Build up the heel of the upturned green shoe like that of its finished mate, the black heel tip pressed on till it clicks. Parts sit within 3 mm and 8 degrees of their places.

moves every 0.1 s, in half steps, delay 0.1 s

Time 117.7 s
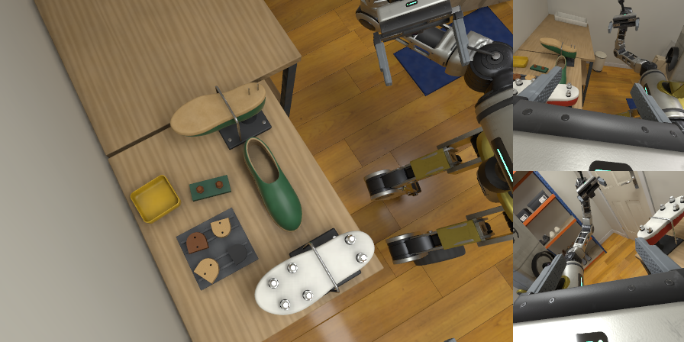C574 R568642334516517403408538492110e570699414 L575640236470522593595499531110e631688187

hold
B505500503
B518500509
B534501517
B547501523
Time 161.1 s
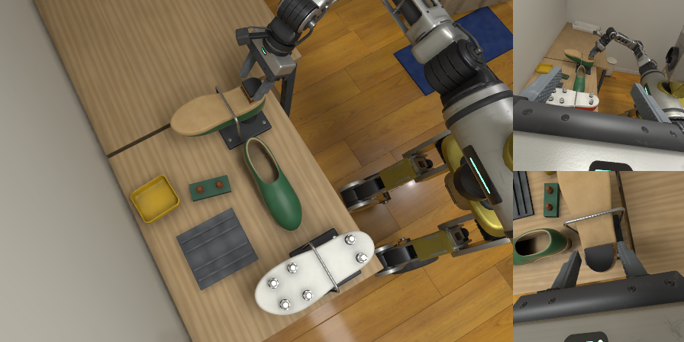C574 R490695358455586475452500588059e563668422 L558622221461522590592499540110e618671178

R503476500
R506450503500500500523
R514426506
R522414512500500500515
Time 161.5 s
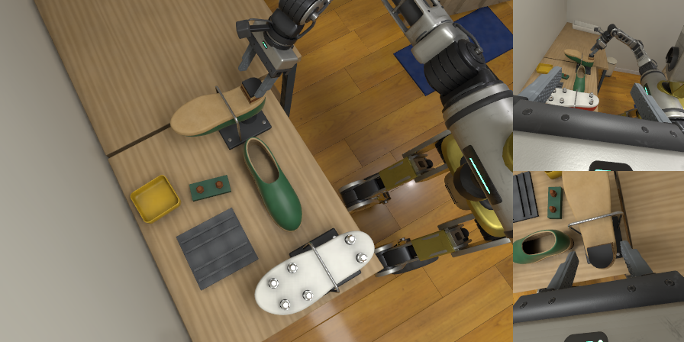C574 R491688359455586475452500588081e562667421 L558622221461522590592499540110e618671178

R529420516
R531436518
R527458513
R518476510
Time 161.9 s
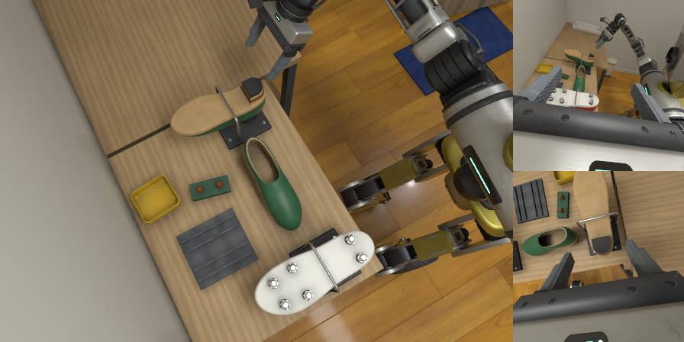C574 R497672362455586475452500588083e562664421 L558622221461522590592499540110e618671178

R508490506
hold
R500500500
hold
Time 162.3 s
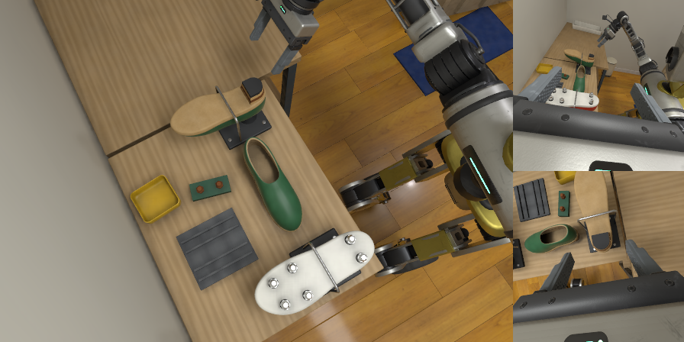C574 R499670363455586475452500588083e563664421 L558622221461522590592499540110e618671178

hold
hold
hold
hold
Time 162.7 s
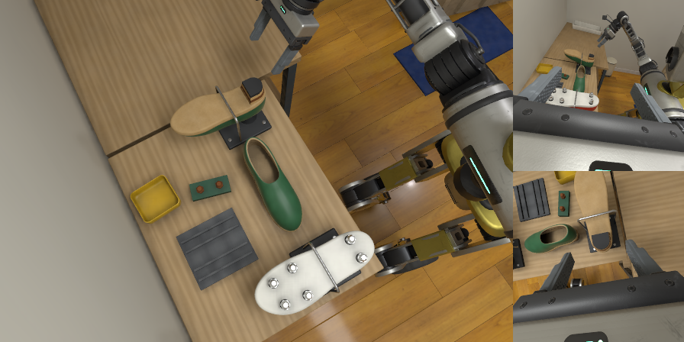C574 R499670363455586475452500588083e563664421 L558622221461522590592499540110e618671178

hold
hold
hold
hold
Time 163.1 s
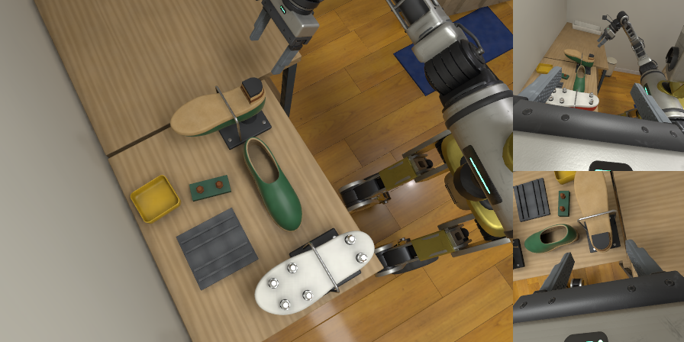C574 R499670363455586475452500588083e563664421 L558622221461522590592499540110e618671178

done
